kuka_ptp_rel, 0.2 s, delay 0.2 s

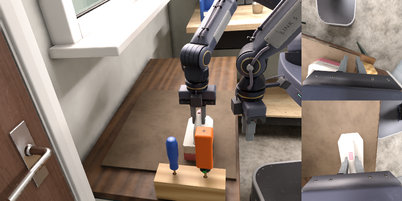R joints -28 71 8 64 -29 60 -27, 523 103 113, 0 0 -100, -97 25 0, 18. L joints -2 31 -4 117 -32 36 25, 402 220 134, 0 0 -100, 0 100 0, 25. Torso joints 506. Camera 611 809 625, 7 -86 -51, -99 0 -14

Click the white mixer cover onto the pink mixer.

R: PTP_REL {A1 0.17, A2 0.86, A3 -0.15, A4 -0.32, A5 -0.11, A6 -0.55, A7 -0.03}
R: GRIP(0.2)
L: PTP_REL {A1 0.08, A2 0.12, A3 0.06, A4 -0.22, A5 0.09, A6 0.15, A7 -0.12}
